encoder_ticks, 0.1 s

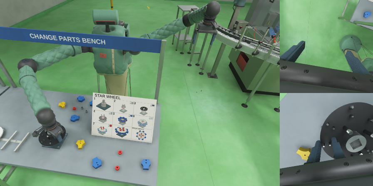R joints 96 29 -101 72 -83 84 69, 958 -162 80, -1 0 -100, -45 -89 0, 29. L joints 35 119 -11 98 119 -112 2, 419 739 514, 0 0 -100, 0 -100 0, 110. Torso joints 583. Base. Camera 1503 354 970, -75 -2 -66, -5 100 3
3141,2378,904,2870,1108,3007,2837,29,2451,3405,1923,3165,3406,779,2070,110,583,0,0,2048

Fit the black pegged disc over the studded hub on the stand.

3151,2380,909,2872,1113,3018,2837,29,2452,3406,1922,3165,3406,779,2070,110,583,0,0,2048
